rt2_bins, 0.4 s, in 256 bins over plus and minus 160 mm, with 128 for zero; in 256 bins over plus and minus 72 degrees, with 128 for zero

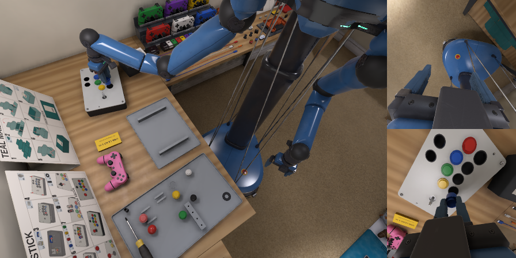R 238 -727 905, 1 0 -100, -99 -11 -1, 23. L 179 216 722, 0 0 -100, 0 -100 0, 94. Base. Camera 709 -83 1734, -45 -15 -88, -45 89 8

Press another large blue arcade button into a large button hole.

0 123 126 109 128 128 128 215 128 128 128 128 128 128 0 128 128 128
